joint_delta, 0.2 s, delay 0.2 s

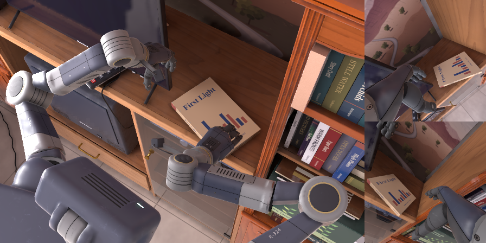R joints 15 103 -90 119 -129 100 -76, 436 -14 1230, 26 -3 -97, 96 -5 26, 96, tips 15 -12 123, 21 106 124, 4 106 125, -13 107 122, -28 104 102. L joints 50 90 -57 99 73 -96 34, 511 216 1303, -5 3 -100, -99 15 5, 75, tips 15 -3 125, 21 -92 126, 4 -94 125, -12 -92 122, -28 -93 108. Torso joints 749. Camera -23 -245 2303, 39 29 -87, 55 -84 -3

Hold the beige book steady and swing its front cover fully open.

R250490184423375530801500i500500500 L392449409379451593415497t500499500i500502500m501503500r500501500l500500500 T498
